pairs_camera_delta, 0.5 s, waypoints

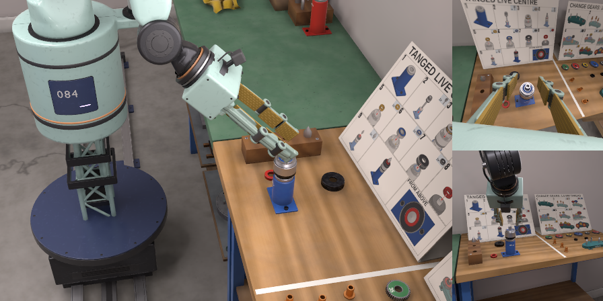R 124 -21 1243, 74 57 36, -11 63 -77, 60. Camera 940, 0 -77 -63

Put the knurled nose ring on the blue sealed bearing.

position x=+36 y=-4 z=+15 rotation rx=+0.6 ry=-16.9 rz=+5.3 grip=+12
